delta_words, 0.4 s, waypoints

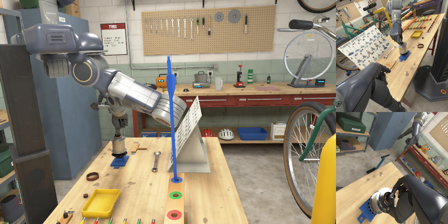R -254 390 1070, 0 100 1, -23 -1 97, 5, tips 16 33 107, 18 60 108, 6 45 63, -10 42 56, -22 42 51. L -389 336 1351, -15 97 -21, -80 0 60, 71, tips 15 12 123, 15 -104 124, 6 -44 74, -10 -40 66, -21 -39 60. Base. Camera 1393, -1 26 97, 100 3 0

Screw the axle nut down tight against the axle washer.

R near 1 tipaway 0 open 5t500496500i500503500m500499500r500500500l501500500 L up 1 near 1 close 1t500500500i500498500m500500500r500500500l500500500 B500500500
